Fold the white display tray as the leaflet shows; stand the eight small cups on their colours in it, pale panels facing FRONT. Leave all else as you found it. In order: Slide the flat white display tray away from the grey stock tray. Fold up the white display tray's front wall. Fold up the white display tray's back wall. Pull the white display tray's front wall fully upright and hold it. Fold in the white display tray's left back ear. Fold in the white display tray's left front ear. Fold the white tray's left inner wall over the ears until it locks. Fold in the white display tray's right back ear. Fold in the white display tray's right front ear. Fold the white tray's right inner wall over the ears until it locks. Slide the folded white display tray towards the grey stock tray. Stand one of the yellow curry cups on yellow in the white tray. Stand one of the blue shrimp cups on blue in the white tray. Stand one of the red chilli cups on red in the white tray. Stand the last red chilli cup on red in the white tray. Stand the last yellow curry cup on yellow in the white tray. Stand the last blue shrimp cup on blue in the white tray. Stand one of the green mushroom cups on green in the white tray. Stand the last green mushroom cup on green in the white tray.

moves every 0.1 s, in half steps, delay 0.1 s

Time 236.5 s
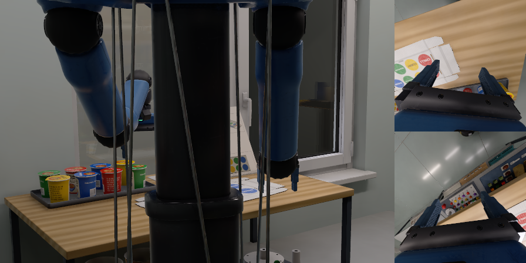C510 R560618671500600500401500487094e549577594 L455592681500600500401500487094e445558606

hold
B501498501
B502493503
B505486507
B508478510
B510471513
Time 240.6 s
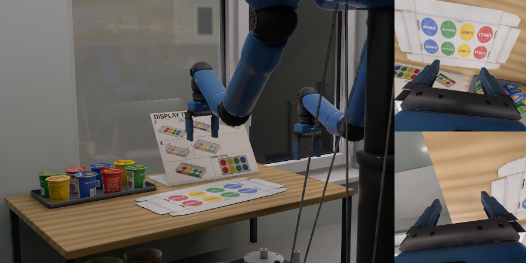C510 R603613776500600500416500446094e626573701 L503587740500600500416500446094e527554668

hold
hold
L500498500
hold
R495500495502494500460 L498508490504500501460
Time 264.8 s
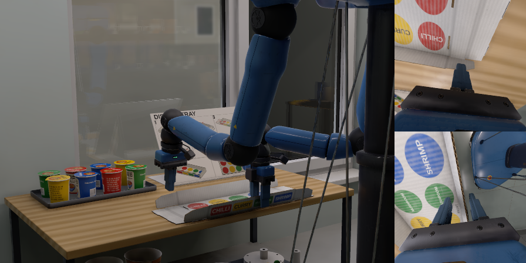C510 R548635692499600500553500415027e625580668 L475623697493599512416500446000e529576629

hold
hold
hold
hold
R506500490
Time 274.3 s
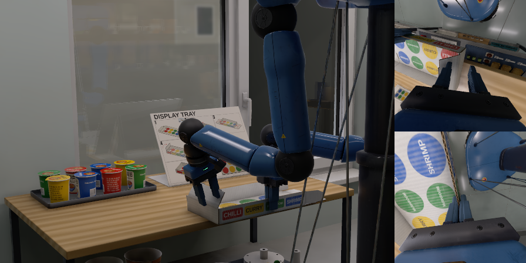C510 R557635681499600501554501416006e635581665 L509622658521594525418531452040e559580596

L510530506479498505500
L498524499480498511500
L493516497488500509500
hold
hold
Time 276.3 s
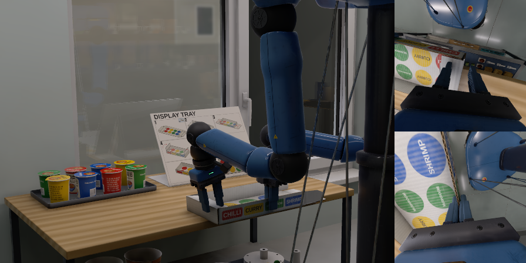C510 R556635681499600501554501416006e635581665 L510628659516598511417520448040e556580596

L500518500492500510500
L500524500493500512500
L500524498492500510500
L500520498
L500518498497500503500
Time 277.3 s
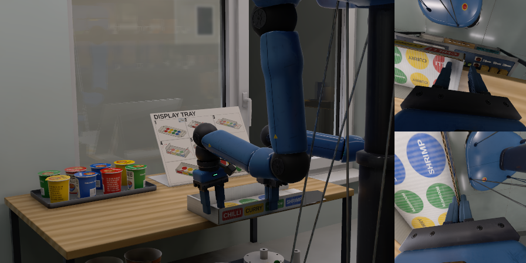C510 R556635680499600500554501416006e635581665 L510629659513599509417516447040e557580596

L498500499
L500506498498500500500
hold
L500512500495500505500
L500518500494500508500
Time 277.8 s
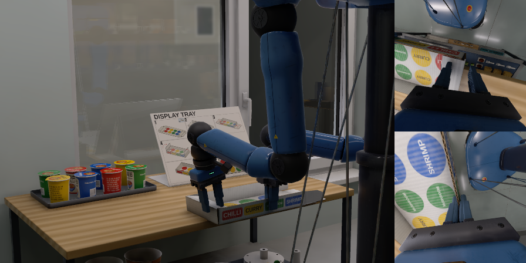C510 R556635681499600500554501416006e635581665 L510628659515598510417518447040e556580596

L502520500492500510500
R500500500 L502524500492500510500
L500518500496500507500
hold
hold
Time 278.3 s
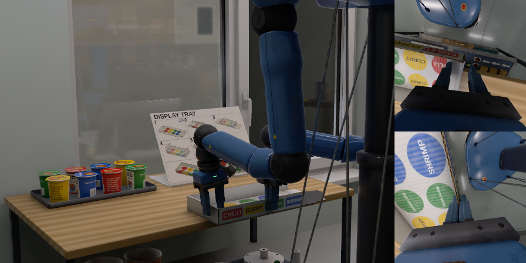C510 R556635680499600500554501416006e635581665 L510631659508599506416510447040e556580594

hold
L500512498494500508500
L500520498489500515500
L498524499486500520500
L496522499488500519500
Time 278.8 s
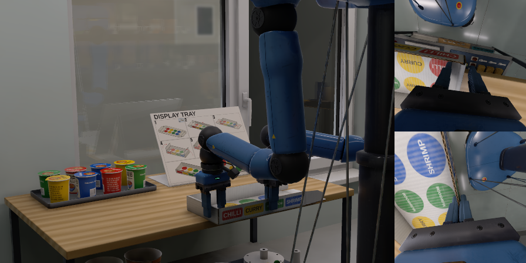C510 R556635680499600500554501416006e635581665 L511634659499600500416499447040e556580593

L498514499493500512500
hold
hold
hold
L492504494499500502460
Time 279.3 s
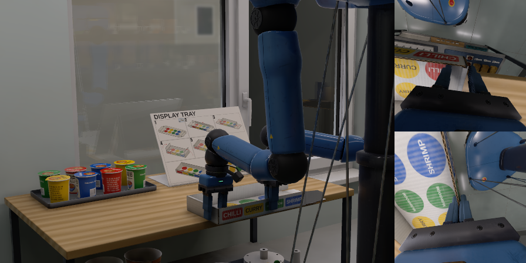C510 R556635681499600500554501416006e635581665 L511635659494600497416493447040e555580593

L488506493497500503500
L490504494
hold
hold
hold
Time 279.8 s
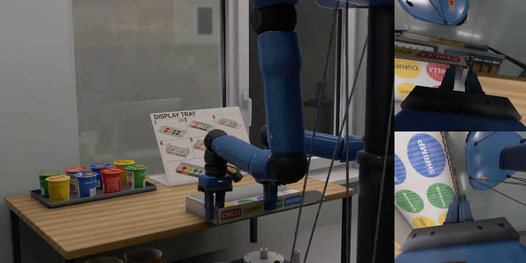C510 R555635680499600500554501416007e634581665 L510635659495600497416494446021e555580593

hold
L495506497497500505500
hold
hold
L495508495497500505500
L493508496496500507500
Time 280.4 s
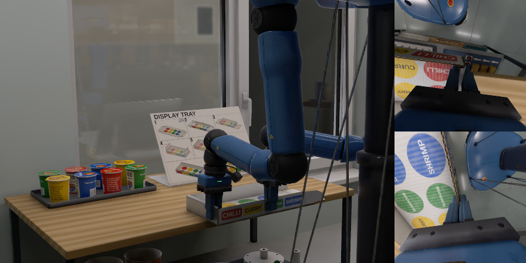C510 R556635680499600501554501416006e635581665 L509635658494600496416493446013e555580593

L493508496491500514500
L490510494486500520500
L490510494483500525500
L490510492482500527500
L490510494486500520500
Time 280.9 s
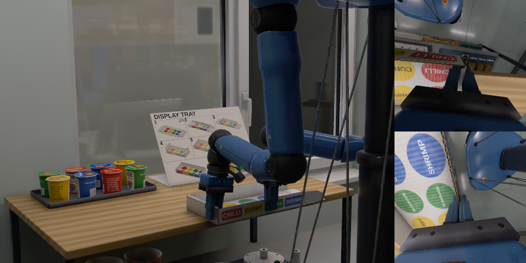C510 R556635680499600501554501416006e635581665 L509635658485599491417483447016e554580592

hold
hold
L492510494492500510516
hold
hold
hold
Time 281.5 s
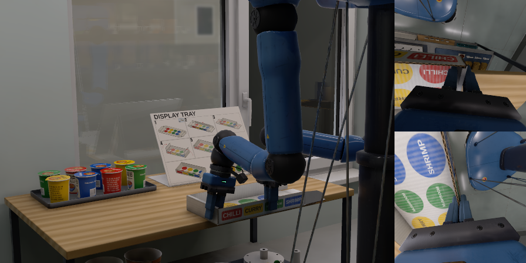C510 R556635680499600501554501416006e635581665 L509636658481597488418477447021e553580592

hold
hold
L499490504501502498500
L499466513507502488500
L494446520514500480500
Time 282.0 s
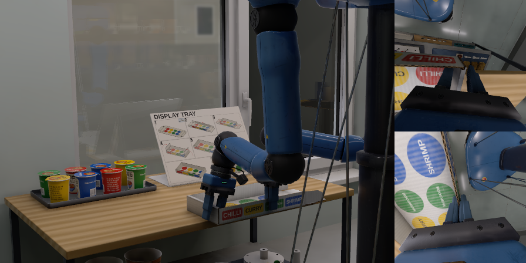C510 R556635680499600500554501416006e635581665 L508636658479597487418475448034e553580592

L485442524517500475500
L471456527515500476500
L458476532510500483500
L461498526504500491500
L478514513
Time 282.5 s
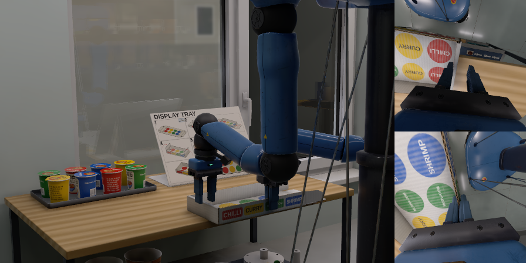C510 R556635681499600500554501416006e635581665 L501624666499600500416499446034e548581604

L495522503
L500524500
L501526498
L500524498500498500500
hold
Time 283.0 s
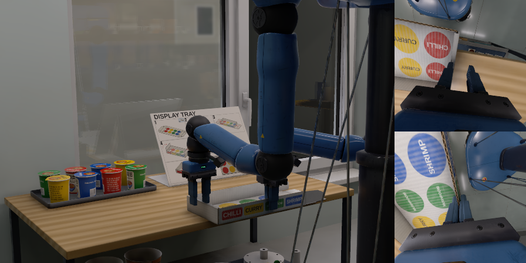C510 R556635680499600501553501416006e635581665 L500626667500600501415501447034e548581605

hold
R500500502498500499524
hold
hold
hold
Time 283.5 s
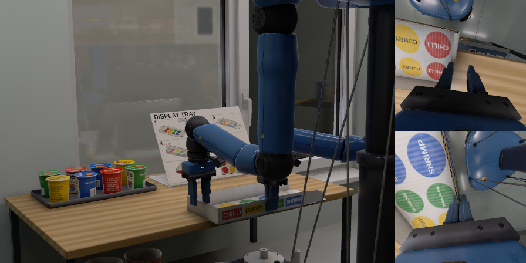C510 R556635680500600500553500415008e635581665 L500626667501600502415502447034e548581605

hold
hold
R496494501500500502500 L500520498
R492454502501500512500 L501498498497500503500
R490420509501502522500 L506476499497504503500
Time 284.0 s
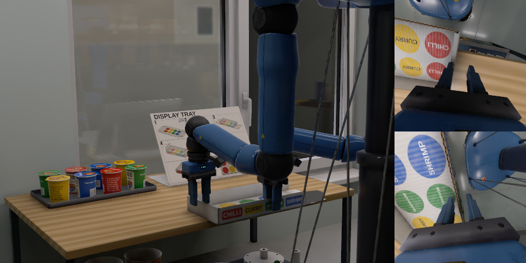C510 R557634680498600500553501416030e636581664 L500626667501600501415502447034e548581605

R496434526500514518500 L515472503501516504500
R504466542500528508500 L526482504503528503500
R506488552499536502500 L534494504502534501500
R505496556498536500500 L532498505502536501500
R504500559498536500500 L530500507502536501500
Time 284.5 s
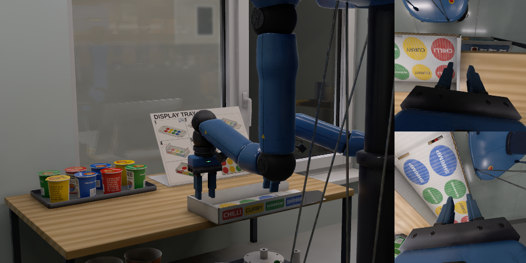C510 R557622690487599502534506406030e637581664 L506622667499600502406500467034e550581601

R504502559500538500500 L530502507502534501500
R505502556500538500500 L532500507504534501500
R507500556498536500500 L534500504504536501500
R507500558498536500500 L534500504502536501500
R507500558500536500500 L532500507502534501500
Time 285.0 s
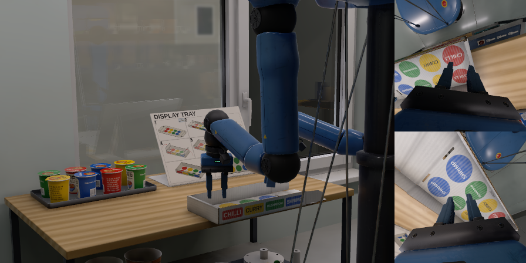C510 R558622706488599504499504400030e633581667 L515622669499600505400499500034e552581597

R506500558500538500500 L532500507502536500500
R506502558500538500500 L532500505504536499500
R506500558498536500500 L532500505504534501500
R507500556498536500500 L534500506502534501500
R507500556500536500500 L534500506502536501500
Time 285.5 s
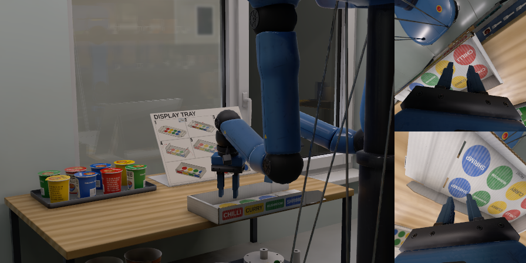C510 R560622723489599506464502407030e628580672 L524622671500600508406497533034e552580593

R507500558500536500500 L534500504504536499500
R507500558498538500500 L534500504504536499500
R507500556498538500500 L532500507502536501500
R505500556500536500500 L532500507502534501500
R505500556500536500500 L534500504504534501500
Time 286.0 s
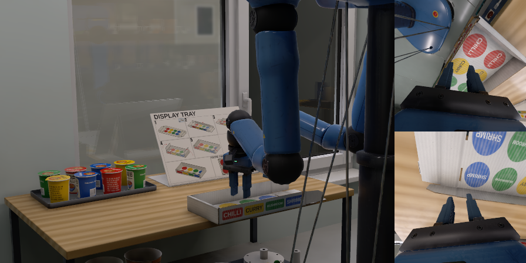C510 R562622737492599508436501423030e624579678 L532622672502599510421495561034e551580590

R506504552498536500500 L532500505504536501500
R507514546496534499500 L530506505502534500500
R507540529490522492500 L528522504496526501500
R505562513485508487500 L523542501491516504500
R501546506488502493500 L515558501485508506500
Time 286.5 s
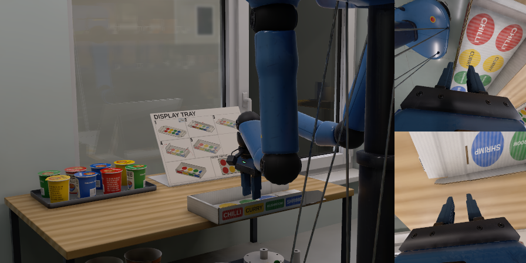C510 R564629750498600504416500446030e617575688 L542625673504600509445495583034e549580590

L508562500485502506500
L504538499491500504500
R501498498 L503512497
hold
hold
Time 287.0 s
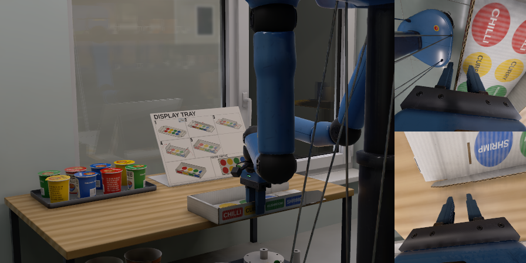C510 R564633750500600500415500447030e616575689 L543636673500600500446500584034e548580593

hold
hold
R500500500500500500470 L498500500500500500466
hold
hold
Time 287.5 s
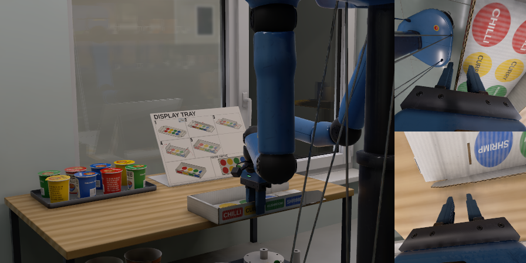C510 R564633750500600500415500447030e616575689 L543636673500600500446500584034e548580593

hold
hold
hold
hold
hold
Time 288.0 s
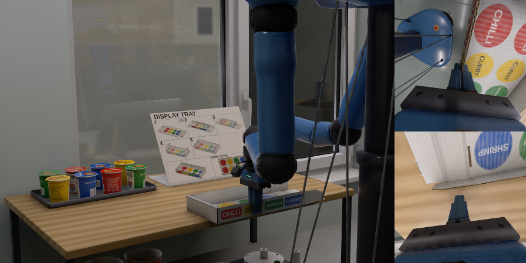C510 R564633750500600500415500447000e616575689 L543636673500600500446500584006e548580593

R515504494
R543514484
R558516466
R556508448
R538502434
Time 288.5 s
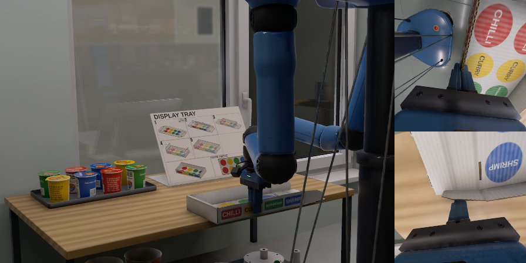C510 R574635743499600500415500447000e625579681 L543636673500600500447500585006e548580593

R515500423
R490500424 L500500500
R467500432
R446500447
R431500467
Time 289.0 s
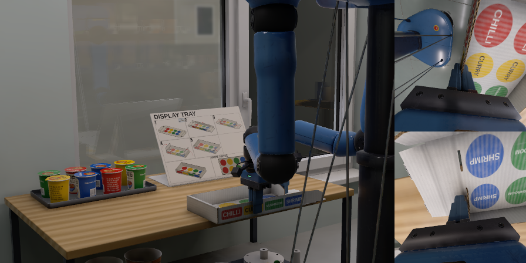C510 R570635724500600501415500447000e630581671 L543636673500600500446500584006e548580593

R427500488
R435500505
R453500511
R479498507
hold
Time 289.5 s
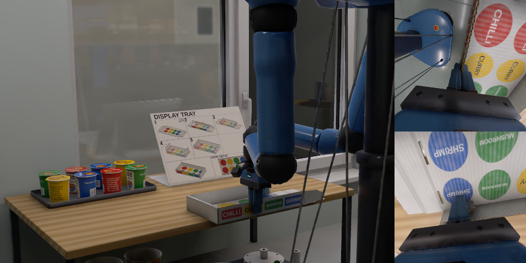C510 R555635725500600500415500447000e620579677 L543636673500600500446500584006e548580593

hold
hold
hold
hold
hold
L502498500
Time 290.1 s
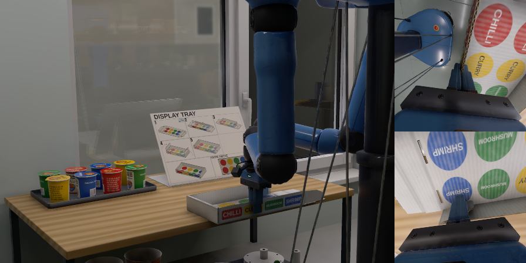C510 R556635725500600500415500447000e620579677 L543635673500600500446500584006e548580593

hold
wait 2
R535474494
R569450486502500500500
R571446479507500504500
R563452473510500508500
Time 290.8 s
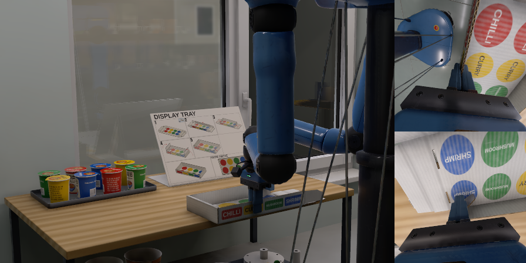C510 R565628723499600501416500447000e629581671 L543635673500600500446500584006e548580593

R568470457507500504500
R575490443
R579498434 L498500500
R581496434
R581496434
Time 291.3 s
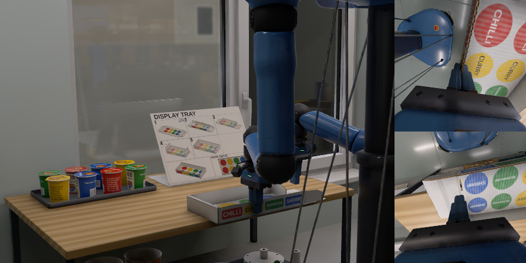C510 R584622708496600506416500446000e650580654 L543635673500600500446500584006e548580593

R578504437500500498500
R558536451495500495500
R535568475490500494500
R516562515492500494500
R503538549495500497500
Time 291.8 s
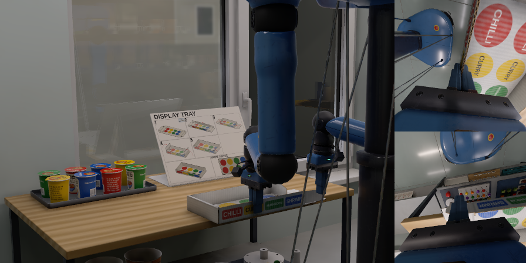C510 R600632696499600502416500446000e660576644 L544635673500600500446500584006e548580593

R483518566498500499500
R464504564
R444498550
R430498533
R424498510
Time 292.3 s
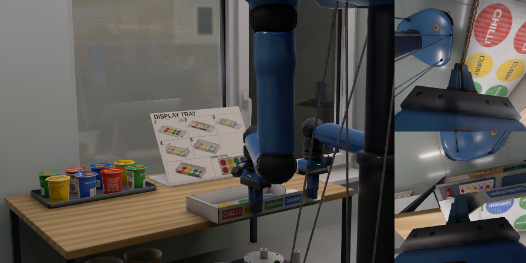C510 R591635712500600500416500446000e646581656 L543635673500600500446500584006e548580593

R425498485
R437500461
R452498444
R473498437
R489500443
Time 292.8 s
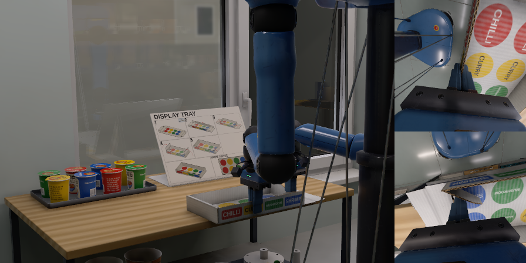C510 R574635703500600501416501446000e642581661 L543635673500600500446500584006e548580593

R498500466
R501496494
R505478532
R512458561
R517448564504500507500
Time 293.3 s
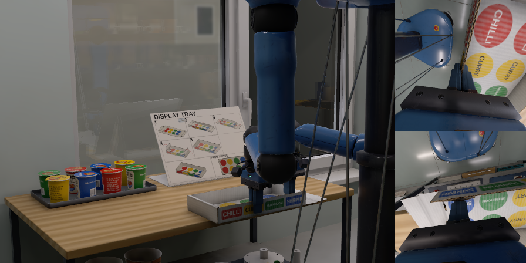C510 R574632702500600500416500446000e642581662 L543635673500600500447500585006e548580593

R527452553506500515500
R550474539497500521500
R570500529487500524500
R578512525481500525500
R578514527481500525500
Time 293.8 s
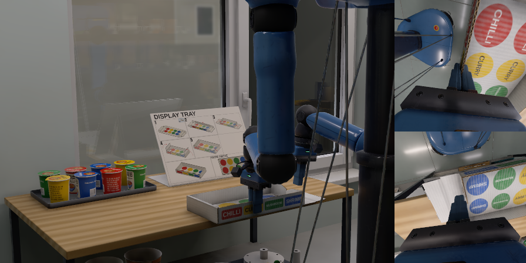C510 R585624713485599497417486447000e645581656 L543635673500600500446500584006e548580593

R576512527481500525500
R576514525481498523500
R572520526480498521500
R568530525482498519500
R555552522488498511500
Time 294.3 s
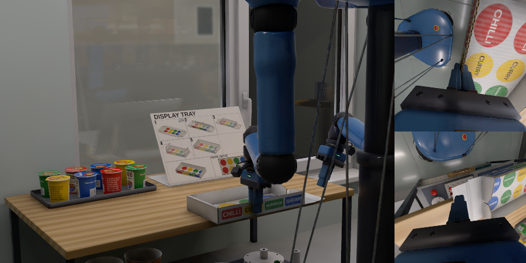C510 R608629721460589478425454452000e638581656 L543635673500600500446500584006e548580593

R538568520494498501500
R519548512
R507516503500500498500
hold
hold
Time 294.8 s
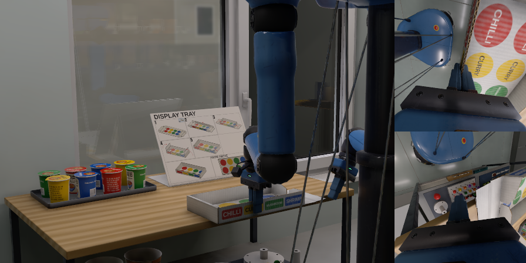C510 R615640724457586473427450454000e638581660 L543635673500600500446500584006e548580593

hold
hold
R494522501500500500540
R489544498
R482540492
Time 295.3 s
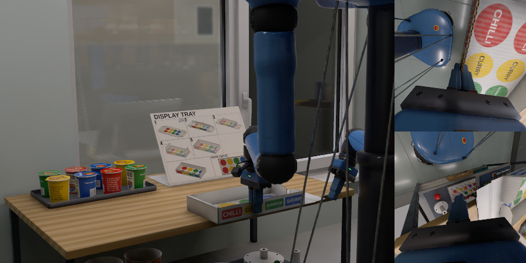C510 R614642724458587474427450454000e638581660 L543635673500600500446500584006e548580593

R476522487
R478496487
R483472490
R488458491
R489450490500500500500
